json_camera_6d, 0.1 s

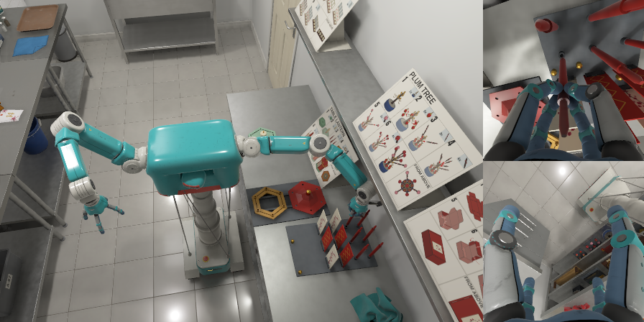R -566 223 1280, 0 59 81, 99 -13 9, 126, tips 0 -73 123, 72 0 123, 0 72 123, -72 0 123. L 557 258 1539, 1 59 81, 64 61 -46, 8, tips 0 10 123, 11 0 123, 0 -11 123, -10 0 123. Base. Camera 2451, 0 -59 -81
{"right": {"position": [-0.566, 0.223, 1.280], "rotation": [-0.157, -0.800, 0.579, 0.988, -0.127, 0.094], "gripper": 0.126, "thumb": [0.000, -0.073, 0.123], "index": [0.072, 0.000, 0.123], "middle": [0.000, 0.072, 0.123], "ring": [-0.072, 0.000, 0.123]}, "left": {"position": [0.557, 0.258, 1.539], "rotation": [0.766, -0.525, 0.370, 0.642, 0.613, -0.461], "gripper": 0.008, "thumb": [0.000, 0.010, 0.123], "index": [0.011, 0.000, 0.123], "middle": [0.000, -0.011, 0.123], "ring": [-0.010, 0.000, 0.123]}, "base": [0.000, 0.000, 0.000]}

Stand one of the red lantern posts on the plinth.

{"right": {"position": [-0.566, 0.223, 1.280], "rotation": [-0.157, -0.799, 0.580, 0.988, -0.127, 0.093], "gripper": 0.126, "thumb": [0.000, -0.073, 0.123], "index": [0.072, 0.000, 0.123], "middle": [0.000, 0.072, 0.123], "ring": [-0.072, 0.000, 0.123]}, "left": {"position": [0.533, 0.245, 1.494], "rotation": [0.761, -0.576, 0.297, 0.637, 0.583, -0.504], "gripper": 0.000, "thumb": [0.000, -0.005, 0.113], "index": [-0.013, 0.000, 0.106], "middle": [0.000, 0.012, 0.107], "ring": [0.014, 0.000, 0.107]}, "base": [0.000, 0.000, 0.000]}
